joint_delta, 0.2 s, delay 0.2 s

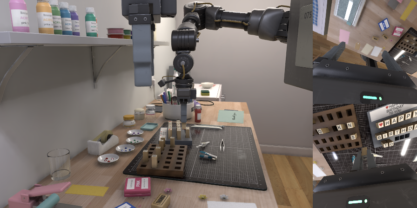R joints 105 36 -122 119 -63 0 -4, 453 -258 842, 0 0 -100, -10 -99 0, 14. L joints 131 28 -128 90 -75 35 144, 559 298 1071, 0 0 -100, 0 -100 0, 110. Torso joints 677. Base. Camera 537 675 1106, 2 -98 -22, -100 -2 -2

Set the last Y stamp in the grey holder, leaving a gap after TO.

R520642476511477495856496 L501500500499499501499500 T499 B500500500
